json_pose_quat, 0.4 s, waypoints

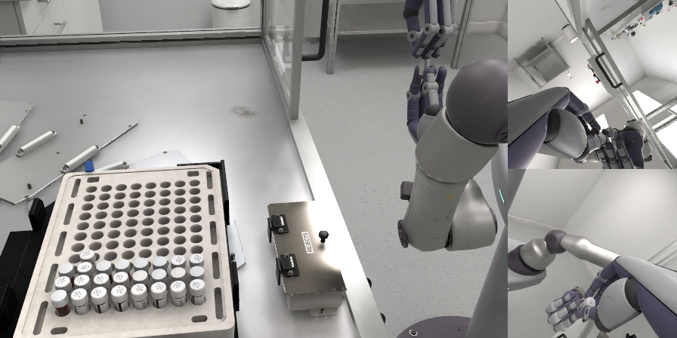R 342 150 289, -10 23 -97, -71 66 23, 9, tips 17 40 136, 24 67 138, 6 65 138, -13 62 134. L 332 163 246, 17 -29 94, -32 89 33, 1, tips 16 -42 136, 24 -64 138, 6 -54 138, -12 -55 134. Camera 402 1014 617, 21 -80 -57, -97 -25 0
{"right": {"position": [0.342, 0.150, 0.289], "rotation": [0.000, -0.391, 0.912, 0.124], "gripper": 0.009, "thumb": [0.017, 0.040, 0.136], "index": [0.024, 0.067, 0.138], "middle": [0.006, 0.065, 0.138], "ring": [-0.013, 0.062, 0.134]}, "left": {"position": [0.332, 0.163, 0.246], "rotation": [0.970, 0.161, 0.059, 0.174], "gripper": 0.001, "thumb": [0.016, -0.042, 0.136], "index": [0.024, -0.064, 0.138], "middle": [0.006, -0.054, 0.138], "ring": [-0.012, -0.055, 0.134]}}

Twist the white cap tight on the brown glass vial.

{"right": {"position": [0.341, 0.149, 0.290], "rotation": [-0.028, -0.165, 0.978, 0.122], "gripper": 0.000, "thumb": [0.020, 0.068, 0.123], "index": [0.022, 0.048, 0.131], "middle": [0.005, 0.054, 0.133], "ring": [-0.013, 0.061, 0.134]}, "left": {"gripper": 0.000, "thumb": [0.023, -0.067, 0.126], "index": [0.022, -0.034, 0.123], "middle": [0.005, -0.054, 0.137]}}
